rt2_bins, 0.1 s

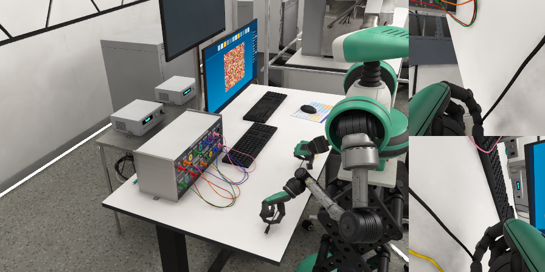R 252 -218 31, -11 -59 -80, 98 -18 0, 0, tips 18 40 107, 20 52 109, 6 44 64, -10 41 57, -21 41 52. L 271 286 32, -8 69 -72, -99 -11 1, 0, tips 19 -40 107, 22 -51 108, 6 -44 64, -10 -41 57, -22 -41 52. Base. Camera -37 1357 1031, 41 -78 -48, -90 -43 -6

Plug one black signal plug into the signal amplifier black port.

0 129 128 128 128 128 128 255 128 128 128 128 128 128 128 128 128 128 128 128 128 128 128 129 128 128 128 128 128 255 128 128 128 128 128 128 128 128 128 127 127 128 128 128 128 128 128 128
